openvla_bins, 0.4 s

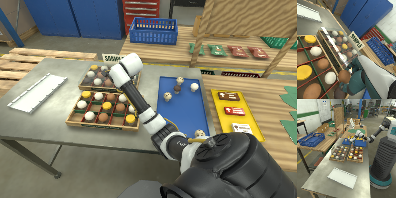R -118 -66 755, -1 68 74, -36 -69 63, 25, tips 15 18 124, 15 72 125, 7 44 67, -10 41 60, -22 40 54. Base. Head -43 46. Camera 1471, 2 -68 -73

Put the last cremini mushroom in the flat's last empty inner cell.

64 147 108 129 91 86 27 128 128 128 128 128 128 128 128 128 128 128 128 128 128 128 128 128 128 128 128
